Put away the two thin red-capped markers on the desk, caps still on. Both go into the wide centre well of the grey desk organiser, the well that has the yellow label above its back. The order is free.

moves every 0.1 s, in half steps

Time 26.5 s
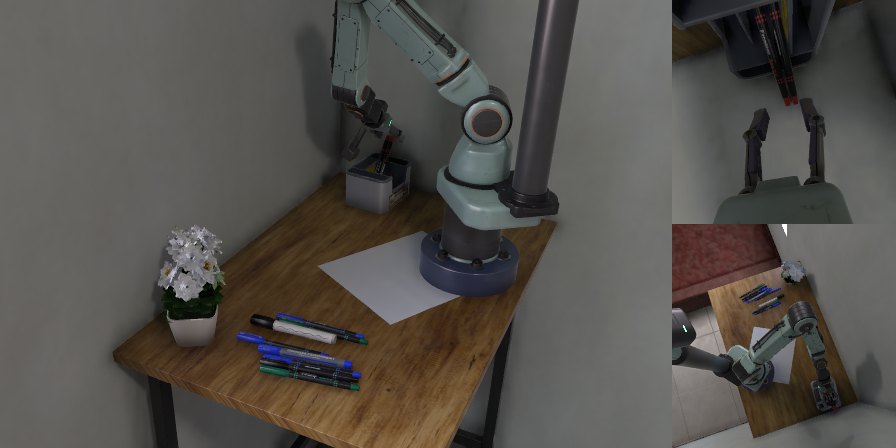C528 R526631598533560573410497544036e506543531

R500490500
R500476500
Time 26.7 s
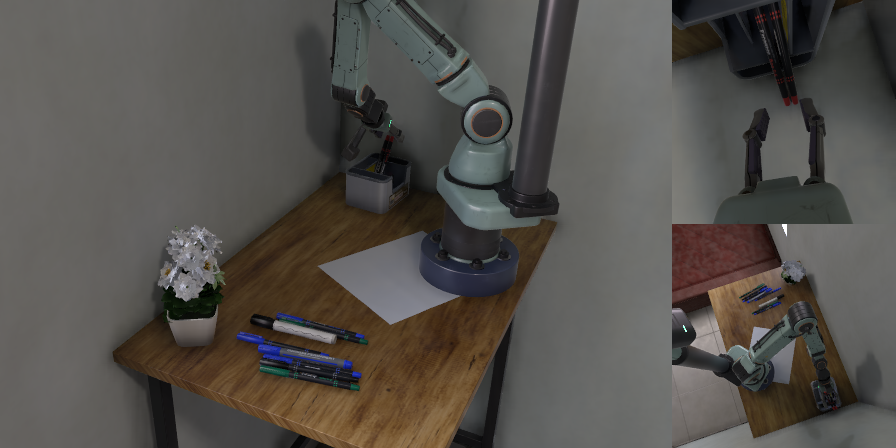C528 R526631598533560573410497544036e506542531

R500454497
R500434494
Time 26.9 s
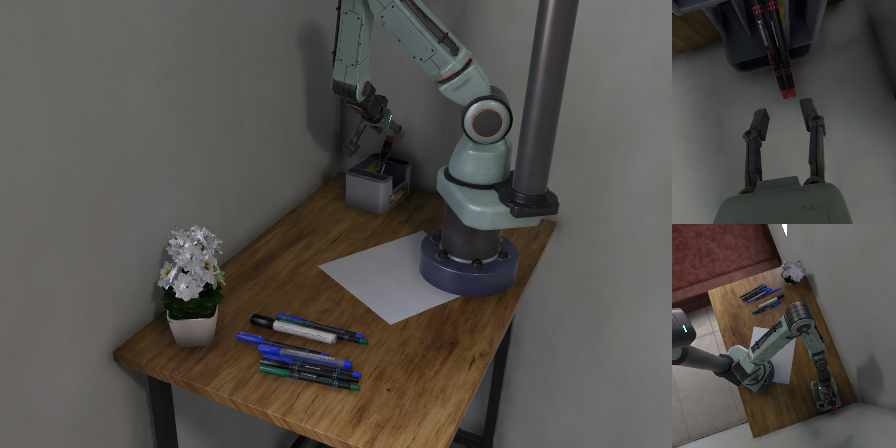C528 R526628598533560573410497544036e509540530

R498420490
R497416486
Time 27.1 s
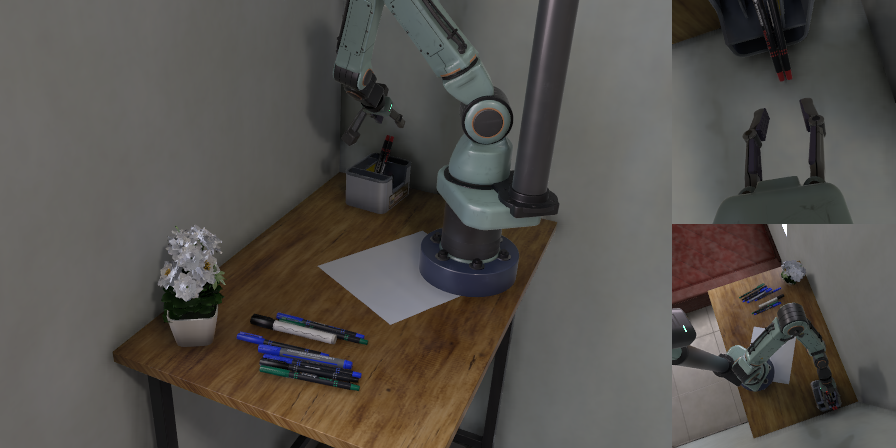C528 R526621597533560573410497544036e515534528

R495424485
R495438485
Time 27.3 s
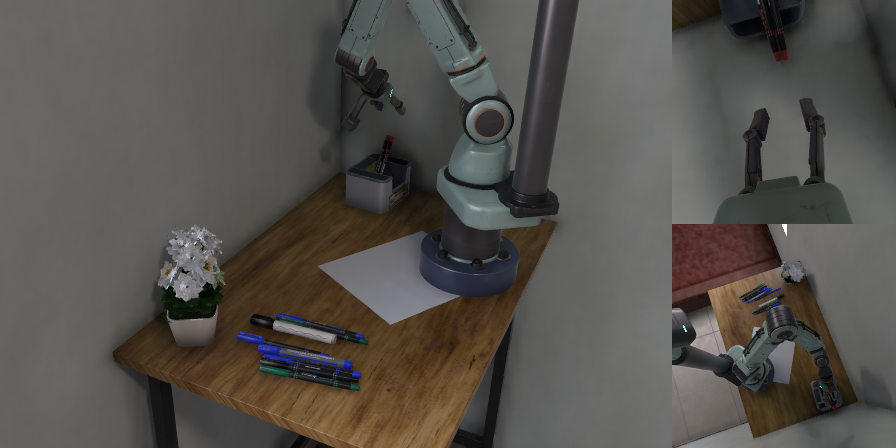C528 R525614596533560573410497544036e522529525

R497458489
R498478493
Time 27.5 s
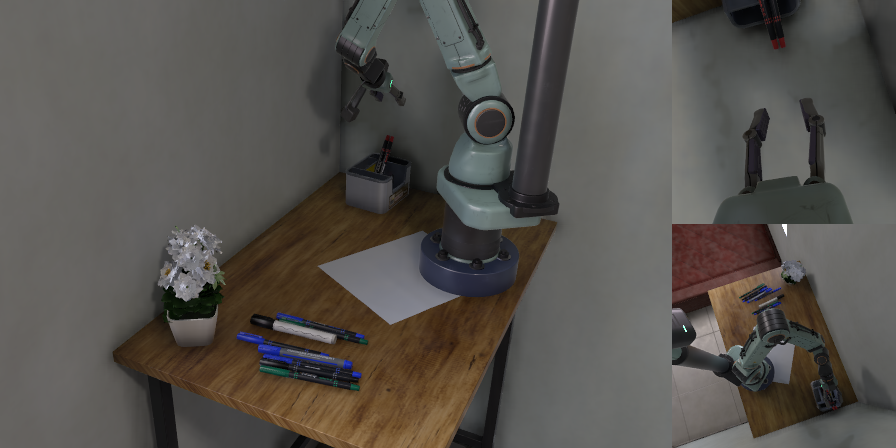C528 R525610594533560573410497544036e526527524

hold
hold
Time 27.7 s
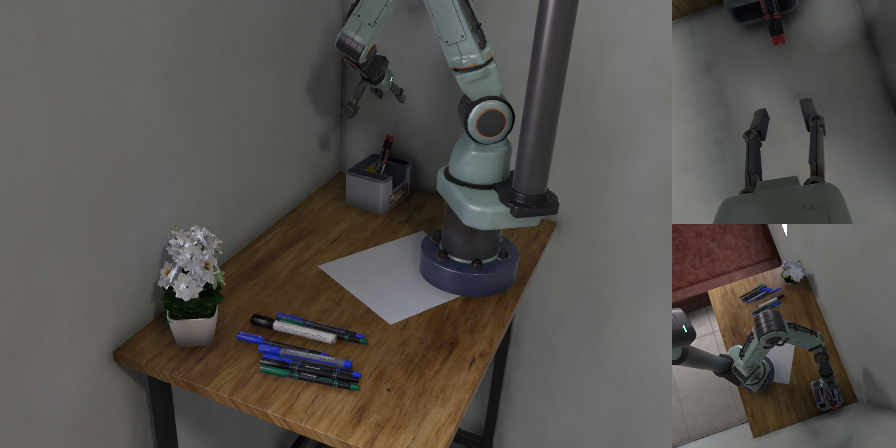C528 R525609594534560573410497544036e527527524

hold
hold
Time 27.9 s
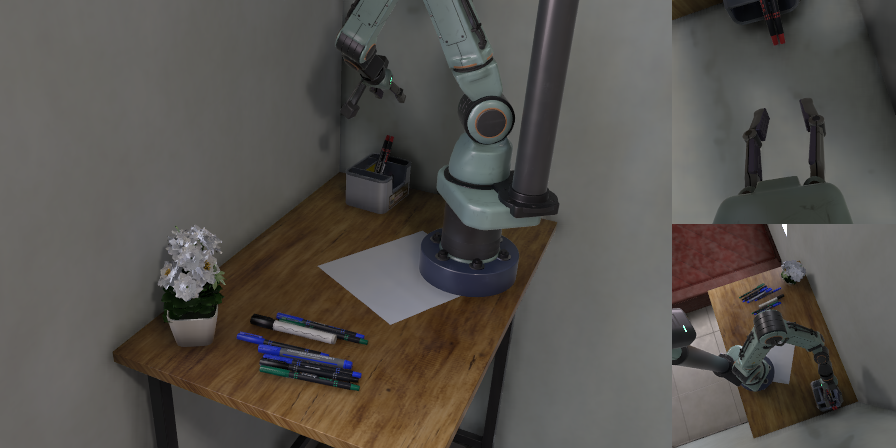C528 R525609594534560573410497544036e527527524

hold
hold
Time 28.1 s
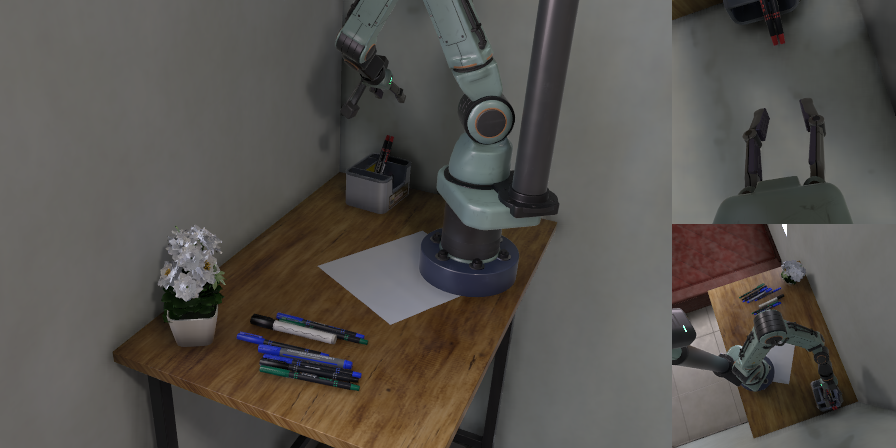C528 R525609594534560573410497544036e527527524

hold
hold
